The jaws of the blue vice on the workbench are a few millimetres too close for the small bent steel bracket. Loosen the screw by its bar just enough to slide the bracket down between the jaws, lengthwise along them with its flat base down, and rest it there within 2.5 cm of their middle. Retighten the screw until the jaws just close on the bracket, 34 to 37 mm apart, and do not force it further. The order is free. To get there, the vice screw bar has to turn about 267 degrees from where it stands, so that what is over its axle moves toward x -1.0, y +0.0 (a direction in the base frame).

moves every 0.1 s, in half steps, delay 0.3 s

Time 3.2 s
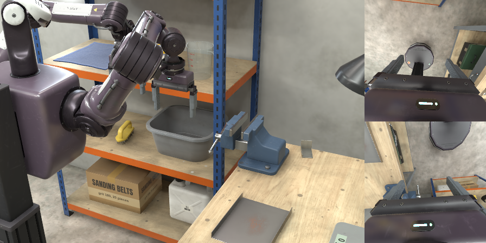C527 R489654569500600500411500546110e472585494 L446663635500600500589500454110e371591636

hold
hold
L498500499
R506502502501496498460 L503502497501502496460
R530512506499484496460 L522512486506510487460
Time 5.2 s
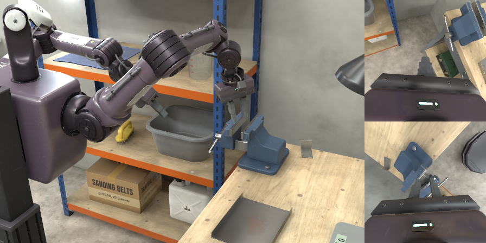C527 R543665582518598509409520463025e487587514 L481678614565575510546472416000e376618648

R574498519501464490500 L543516466512518472500
R574498519501466490500 L543516466512518472500
R574502519501466490500 L543514466512520472500e516526495
R569506519501464490500 L544514464512520472500e520522490
R566514518501464490500 L543514466512520472500e526524486
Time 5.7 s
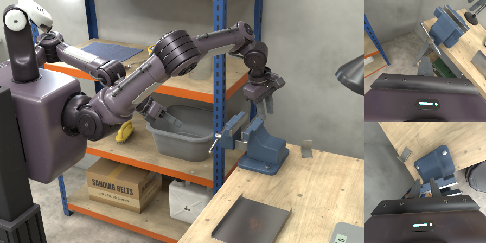C527 R565666588522596516429527435025e493590524 L495683604583555504523473406000e379626649

R561522519501464490500 L541514466512520472500e532524479
R555530519501466490500 L539512467511518474500e531522479
R550536519501466490500 L531510472508516477500e528524480
R545546517501464492500 L515504486505510487500e517514487
R539552515501466492500
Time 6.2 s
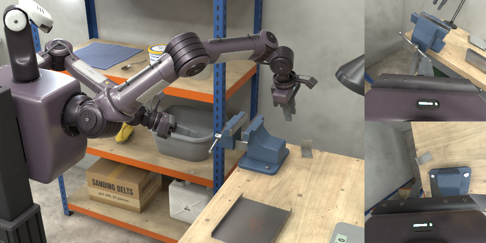C527 R584671593523594524457532415025e500597535 L507688595594533493499481402000e386632644

R533550515501470492500
R523538512501478492500
R509520505502488494500
hold
hold
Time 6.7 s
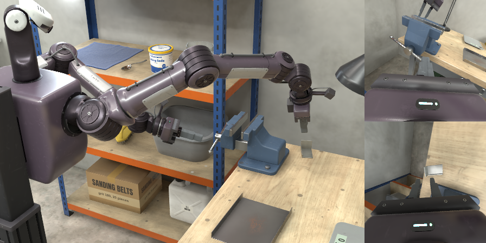C527 R595685598522593530486534407025e506608543 L510688593596527489494484402000e388633643

L496498499
hold
hold
R494496498 L496498499
R492496497
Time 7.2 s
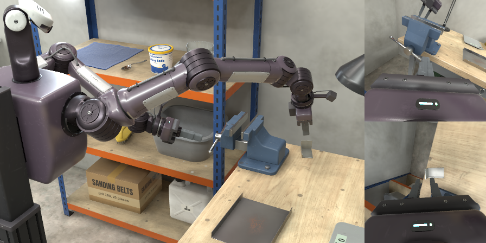C527 R596685598522592531488535407025e506609543 L509688593596527489494483402000e388633643

hold
L496498499
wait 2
R499512504 L505500498
R504532512500502500500 L518504496
R507544515 L525506496
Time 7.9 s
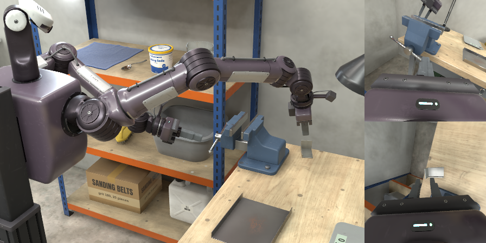C527 R595685598522592531488535407025e506608542 L509688593596527489494483402000e388633643

R509546516 L524506498
R506538513500500500500 L520504496
R503528510500500500500 L516504497500498500500e511532491
R502522507 L514504496e507536492
R501520504 L513504498e510532491
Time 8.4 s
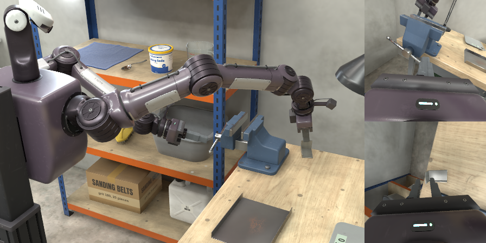C527 R598696602522593531487534407025e508617548 L515690593596528489494483402000e392637640

R499512504 L510502497
hold
R494496498
R492498497500500500476
hold
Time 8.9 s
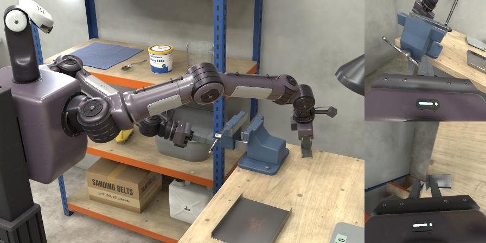C527 R600702604522593531487534407025e509622551 L520691592596528490494483402000e393643639

hold
hold
hold
hold
R496504499
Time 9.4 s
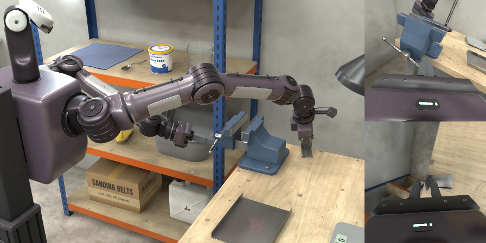C527 R599702604522593531487534407010e509622551 L520691592596528490495483402000e393643639

hold
hold
hold
hold
hold
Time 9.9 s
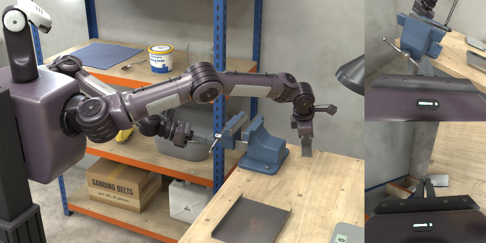C527 R599700603522593529487532406006e509621552 L519691592596528490495483402000e393643638

hold
L500498500
L502498501
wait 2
R496494501 L496514494500502500500
R494474500 L494528492e501530496
R492460499504500499500 L496536494e497546497
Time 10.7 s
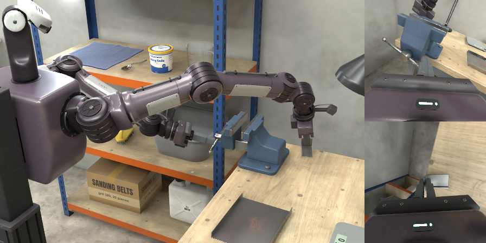C527 R599700603522593529486532406006e509622552 L520691592596528490495483402000e393643638

R489446496500504500500 L497542501e496554494
R482424492496506501500 L501560511e498562489
R474408491493510502500 L507566523e495566484
R465404490488512504500 L515566548e498560480
R456408491485514506500 L527550569e503540478
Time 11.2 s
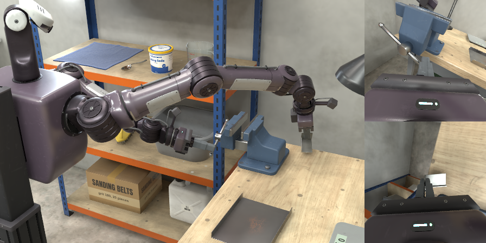C527 R598690603522593528485532406002e507613550 L520700592596527489494483402000e392654637

R438422496485514506500 L533526583e511514480
R421438496485514506500 L534502588e514496484
R406458496485516506500 L534470586e517482489
R399476499486514504500e470460490 L529446575
R396490502488512504500e481474481 L519424555
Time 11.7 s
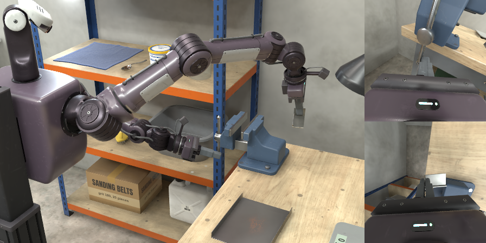C527 R586667601521597515472521406002e497596551 L528711606596527488492483402000e393662633

R394498502487512506500e492484480 L509408535
R403508499488512504500e503498484 L496400507
R416516499490510505500e505504491 L486400485
R435520499492508504500 L474416457
R452520498493508502500 L465432435
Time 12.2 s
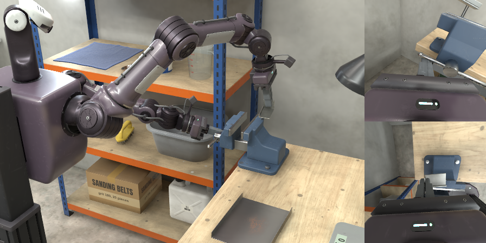C527 R559663601518598501460509409002e491587544 L533695619595529488493483402000e393651637

R472512497 L459458421e490482511
L458484414e494494506
R495498496499500502500 L456514411e497510501
L459538416e504524493
L468562434e506534489
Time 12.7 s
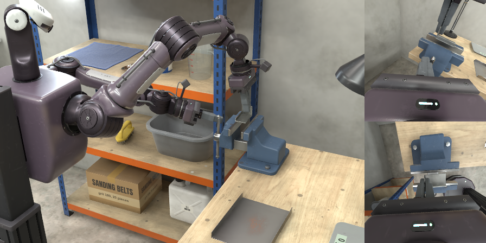C527 R547668601516599494454502411002e491588543 L525680607595529491495484401000e389644642

L476582458e507544486
R498500499 L488594485e508548482
L499594508e506544481
R498498499 L511584535e506544481
L522566554e500552481
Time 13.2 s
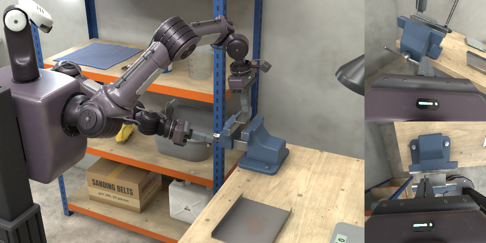C527 R547668601515599494454502411002e491587543 L518695592596527490495484401000e391653639

L524538565e501536485
L523516563
L517504550
L509498537
L502496520
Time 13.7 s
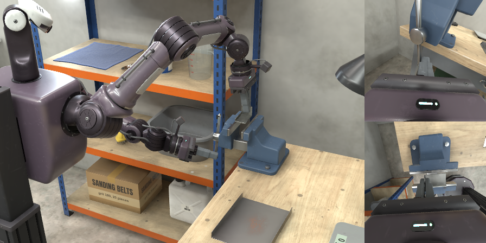C527 R547668601515599494454502411002e491588544 L524710602596526488493483402000e392662635

hold
hold
L497496503
hold
R496498499
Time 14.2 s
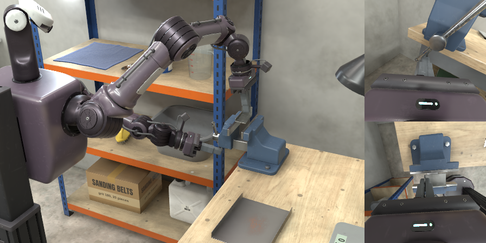C527 R547668601515599494455502411002e491587544 L526711608595528489493483402000e392662635

hold
R496502501 L492498493
R497510501496500499500 L484500480
R497516501494502498500 L476498460
R498516499 L470490445e496498505
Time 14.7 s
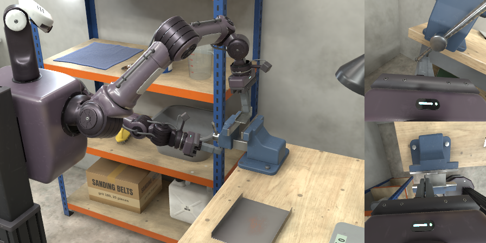C527 R547668601515599494454502411002e491588544 L526711609595528489494483402000e392662635

R497518497 L467474442e497488509
R497526497 L470456445e496480511
R496534499 L477442456e498474512
R496542499e525530500 L486432474e498472512
R497544501e528534499 L492430491e496472511
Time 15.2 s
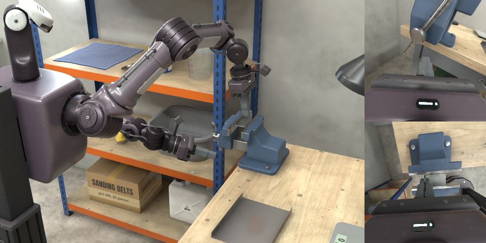C527 R547674601516598491454500411002e493590545 L520707597596528489494483402000e390659638

R498536499e520524505 L502434507e498472512
R497524497 L506446515e500476506
R497512497 L505464516
R501506498 L502480511
R501504496
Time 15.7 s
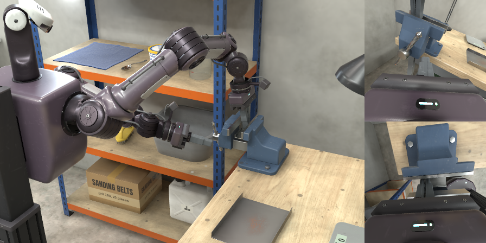C527 R547685601516598491454500411002e498595545 L518690593596528489494483402000e388651642

R501502496
hold
hold
hold
hold
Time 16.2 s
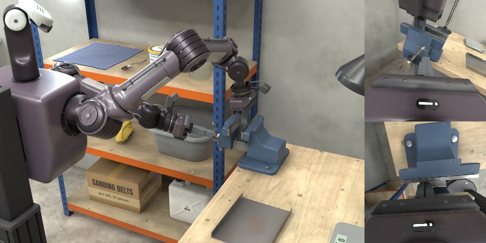C527 R548687601516598492454500411002e499596544 L519686595595528489494483402000e388650642

hold
L496498499
hold
hold
R498500499499500497512
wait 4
R492484499
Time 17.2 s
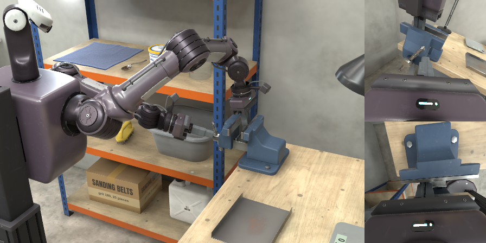C527 R548687601516598491454500411010e499596545 L519686595595528489494483402000e388650642

R489468501
R489454502
R489448502 L496496499
R488444504 L501488504
R489446502 L507478511500498500500
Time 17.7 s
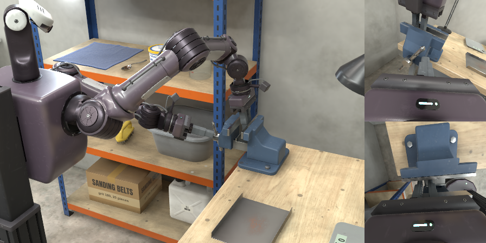C527 R547683601517598491454500411014e497594544 L519686595595528489494483402000e388650642

R493464502 L511470523
L515470530
L525468551e505486498
L531478563e508484494
L533496570
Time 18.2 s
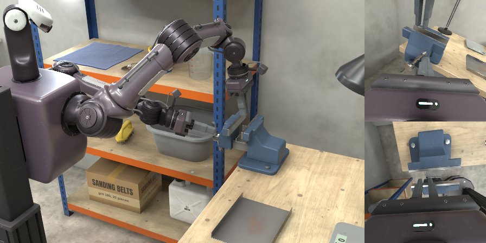C527 R545671602517598491454500411014e493590545 L521682598595528490494483402000e388649642

L531518572
L527540568
L522558558
L514572541e516538472
R496498499 L505580523e517540470
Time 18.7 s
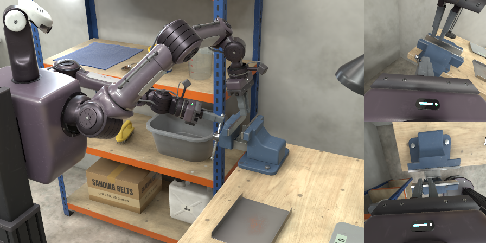C527 R545671602517598491454500411014e493590545 L530682613595528488493483402000e391650640

L494580500e511542474
L484578480e503542480
R498498499 L476564464
L473550455
L476530458
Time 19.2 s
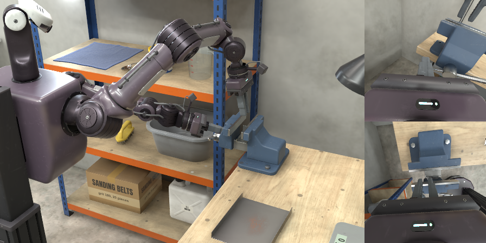C527 R545671602517598491454500411014e493590545 L533701618596527489494483402000e393660634

L480518466
L486508472
L489504477
L491502484
hold
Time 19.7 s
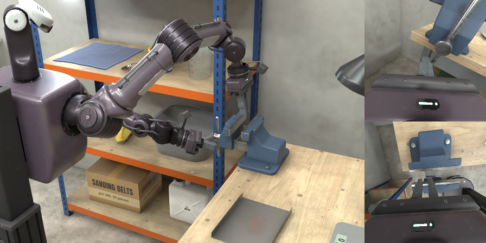C527 R546671602517598491454500411014e493590545 L528710610596527490495483402000e391664634

R496498499
hold
R494496498 L496496499
R485478495 L484492505e494492511
R470456488502500501540 L469486511501502498500e481486525
R449442483500500500540 L455482514e469486536
